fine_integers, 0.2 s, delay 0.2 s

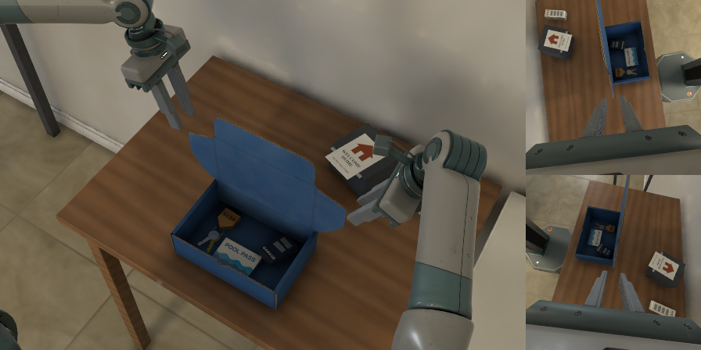R 672 -306 222, 1 45 -89, 100 1 2, 29. L 669 80 248, 2 -25 -97, -100 1 -2, 30. Base. Camera 69 -477 1157, 50 31 -81, 52 -85 0
67175,-30597,22173,-19500,-19829,-4870,2949,66915,8001,24836,20844,-21043,2944,3044,0,0,0

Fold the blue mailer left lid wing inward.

67146,-29702,20495,-19507,-19823,-4873,2948,67049,7424,23049,20858,-21032,2954,3044,2,1,-5
